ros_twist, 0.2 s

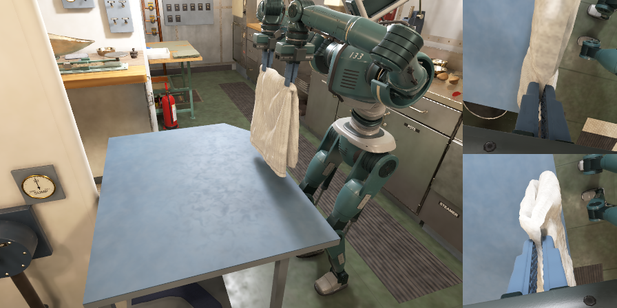R 390 -93 1208, 4 0 -100, -100 0 -4, 8. L 388 100 1209, 6 0 -100, -100 0 -6, 5. Base. Camera 820 918 1490, -24 -82 -52, -96 28 0

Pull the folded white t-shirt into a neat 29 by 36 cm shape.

right_twist: {linear: {x: 0.000, y: 0.000, z: 0.000}, angular: {x: 0.00, y: 0.00, z: 0.00}}
right_gripper: {position: 0.008}
left_twist: {linear: {x: 0.000, y: 0.000, z: 0.000}, angular: {x: 0.00, y: 0.00, z: 0.00}}
left_gripper: {position: 0.002}
cmd_vel: {linear: {x: 0.000, y: 0.000}, angular: {z: 0.00}}
